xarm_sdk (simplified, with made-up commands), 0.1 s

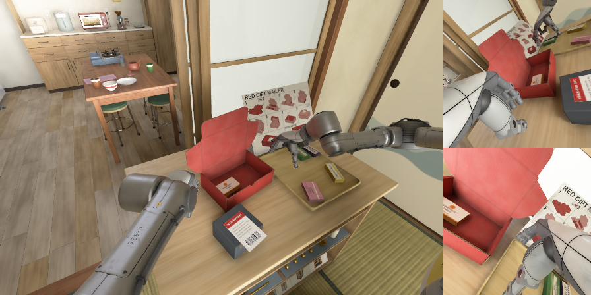R 614 -116 115, 1 1 -100, 100 6 1, 104, tips 9 -9 133, 26 111 135, 7 111 135, -11 44 71. L 594 313 153, 11 -14 -98, -64 75 -18, 30, tips 15 -28 134, 25 -74 136, 6 -73 135, -11 -44 71. Base. Camera 195 460 667, 67 -44 -60, -54 -84 1
right.set_servo_cartesian([613.7, -116.0, 115.4, 179.7, -0.4, 93.4])
right.set_gripper_position(849)
right.move_thumb(8.9, -8.7, 133.5)
right.move_index(25.5, 110.9, 135.4)
right.move_middle(7.2, 111.4, 135.5)
right.move_ring(-10.6, 43.5, 71.2)
left.set_servo_cartesian([594.1, 313.4, 153.3, -169.8, -0.1, -139.8])
left.set_gripper_position(243)
left.move_thumb(14.8, -27.7, 133.8)
left.move_index(25.2, -73.7, 135.7)
left.move_middle(6.5, -73.4, 135.4)
left.move_ring(-11.0, -43.5, 71.3)
base.move(0.0, 0.0, 0.0)

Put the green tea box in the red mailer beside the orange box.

right.set_servo_cartesian([625.3, -191.5, 113.8, 180.0, 0.0, 91.2])
right.move_thumb(9.0, -8.5, 133.7)
right.move_index(25.5, 111.5, 135.4)
right.move_middle(7.1, 111.2, 135.5)
right.move_ring(-10.6, 43.7, 70.8)
left.set_servo_cartesian([594.1, 313.4, 153.3, -169.9, 0.0, -139.8])
left.move_thumb(14.7, -27.3, 133.8)
left.move_index(25.2, -73.5, 135.3)
left.move_ring(-11.0, -43.6, 70.5)
